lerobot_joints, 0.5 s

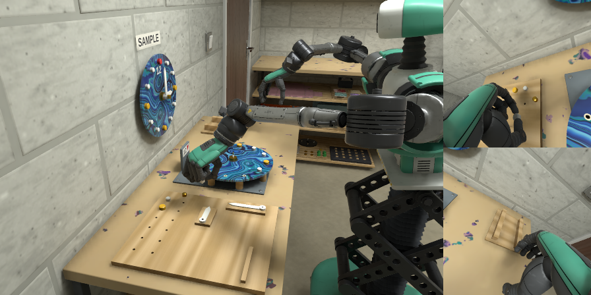R joints 123 66 -100 129 -111 86 -102, 469 -214 155, -1 0 -100, 96 -27 -1, 60, tips 15 9 124, 21 84 126, 4 85 125, -12 85 121, -28 87 109. L joints 123 58 -121 101 62 -68 81, 591 321 68, 1 1 -100, -86 -52 -1, 3, tips 18 -34 106, 19 -58 108, 6 -44 63, -10 -41 57, -22 -41 52. Torso joints 216. Base. Camera 349 1050 528, 23 -88 -42, -97 -25 0
{"right_j1.pos": 123.1, "right_j2.pos": 66.1, "right_j3.pos": -100.2, "right_j4.pos": 128.9, "right_j5.pos": -110.7, "right_j6.pos": 85.7, "right_j7.pos": -101.9, "right_grip.pos": 63, "right_thumb_x.pos": 14.9, "right_thumb_y.pos": 9.1, "right_thumb_z.pos": 124.2, "right_index_x.pos": 20.6, "right_index_y.pos": 84.2, "right_index_z.pos": 125.8, "right_middle_x.pos": 3.8, "right_middle_y.pos": 84.6, "right_middle_z.pos": 125.5, "right_ring_x.pos": -12.4, "right_ring_y.pos": 85.1, "right_ring_z.pos": 121.3, "right_little_x.pos": -27.7, "right_little_y.pos": 87.0, "right_little_z.pos": 109.3, "left_j1.pos": 123.2, "left_j2.pos": 57.9, "left_j3.pos": -121.5, "left_j4.pos": 100.9, "left_j5.pos": 62.4, "left_j6.pos": -67.6, "left_j7.pos": 81.3, "left_grip.pos": 3, "left_thumb_x.pos": 17.7, "left_thumb_y.pos": -33.8, "left_thumb_z.pos": 106.0, "left_index_x.pos": 18.7, "left_index_y.pos": -58.4, "left_index_z.pos": 107.8, "left_middle_x.pos": 6.4, "left_middle_y.pos": -44.4, "left_middle_z.pos": 62.9, "left_ring_x.pos": -10.2, "left_ring_y.pos": -41.2, "left_ring_z.pos": 57.1, "left_little_x.pos": -21.6, "left_little_y.pos": -41.1, "left_little_z.pos": 51.5, "t1.pos": 215.6, "forward.pos": 0.0, "left.pos": 0.0, "turn_left.pos": 0.0}

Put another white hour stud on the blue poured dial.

{"right_j1.pos": 123.0, "right_j2.pos": 66.0, "right_j3.pos": -100.2, "right_j4.pos": 128.8, "right_j5.pos": -110.8, "right_j6.pos": 85.7, "right_j7.pos": -101.8, "right_grip.pos": 62, "right_thumb_x.pos": 14.9, "right_thumb_y.pos": 9.0, "right_thumb_z.pos": 124.3, "right_index_x.pos": 20.5, "right_index_y.pos": 84.0, "right_index_z.pos": 125.8, "right_middle_x.pos": 3.9, "right_middle_y.pos": 84.7, "right_middle_z.pos": 125.5, "right_ring_x.pos": -12.8, "right_ring_y.pos": 85.2, "right_ring_z.pos": 121.7, "right_little_x.pos": -27.0, "right_little_y.pos": 87.3, "right_little_z.pos": 109.4, "left_j1.pos": 124.2, "left_j2.pos": 54.9, "left_j3.pos": -120.2, "left_j4.pos": 122.2, "left_j5.pos": 59.4, "left_j6.pos": -80.2, "left_j7.pos": 102.1, "left_grip.pos": 0, "left_thumb_x.pos": 18.4, "left_thumb_y.pos": -38.0, "left_thumb_z.pos": 104.1, "left_index_x.pos": 19.4, "left_index_y.pos": -53.5, "left_index_z.pos": 105.4, "left_middle_x.pos": 6.4, "left_middle_y.pos": -44.6, "left_middle_z.pos": 62.6, "left_ring_x.pos": -10.6, "left_ring_y.pos": -41.4, "left_ring_z.pos": 56.9, "left_little_x.pos": -21.6, "left_little_y.pos": -42.1, "left_little_z.pos": 50.5, "t1.pos": 215.9, "forward.pos": 0.1, "left.pos": -0.1, "turn_left.pos": 0.0}
